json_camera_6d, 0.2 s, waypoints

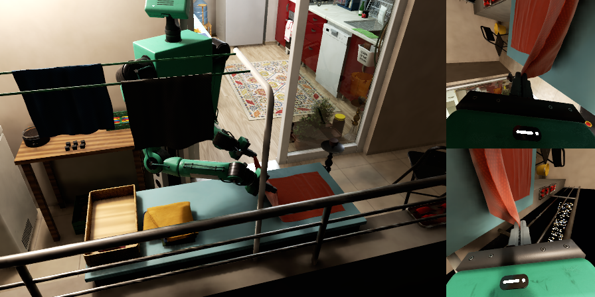R 225 185 1502, 81 41 43, 53 -82 -22, 2. L 157 33 1718, 79 35 51, -56 75 36, 2. Base. Camera 2013, 1 -82 -58
{"right": {"position": [0.225, 0.185, 1.502], "rotation": [-0.263, -0.404, 0.876, 0.528, -0.820, -0.220], "gripper": 0.002}, "left": {"position": [0.157, 0.033, 1.718], "rotation": [0.253, 0.565, -0.785, -0.563, 0.746, 0.356], "gripper": 0.002}, "base": [0.000, 0.000, 0.000]}

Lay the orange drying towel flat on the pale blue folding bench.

{"right": {"position": [0.207, 0.202, 1.508], "rotation": [-0.257, -0.413, 0.874, 0.540, -0.811, -0.224], "gripper": 0.000}, "left": {"position": [0.139, 0.051, 1.725], "rotation": [0.253, 0.564, -0.786, -0.576, 0.741, 0.346], "gripper": 0.000}, "base": [0.000, 0.000, 0.000]}
